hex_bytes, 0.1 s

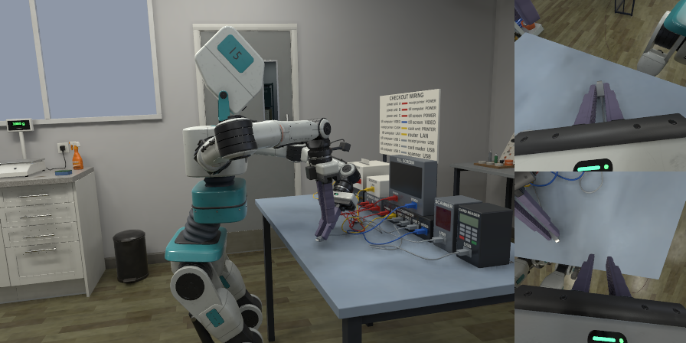R 195 300 1009, 11 99 2, 20 0 -98, 26. L 202 407 1161, -50 71 -50, -70 1 72, 16. Base. Camera 444, -1 15 99, 100 5 0

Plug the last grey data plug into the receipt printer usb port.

800800800800800800CC583384E75C74A7EF8C6FFF800800800
